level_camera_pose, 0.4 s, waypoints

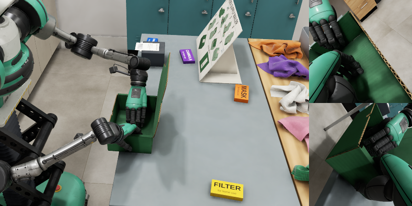R -68 890 926, 37 93 4, 10 -8 99, 6, tips 16 50 123, 21 71 124, 4 73 124, -13 73 121, -27 74 109. L -66 902 1096, 0 100 -1, 12 1 99, 57, tips 15 -9 124, 20 -78 125, 4 -83 125, -12 -83 121, -27 -86 110. Base. Camera 1719, 1 60 80, 100 -2 0
R483723482537593504510492599006t500500500i500500500m500500500r500500500l500500500 L483726524500600499512501599057t500500500i500500500m500500500r500500500l500500500 B500500500

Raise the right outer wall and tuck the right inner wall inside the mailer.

R486722481560580504508490599000t498504499i500497500m500500501r500497499 L483729524499600499512501599055t500497500i501497500m500501500l500501500
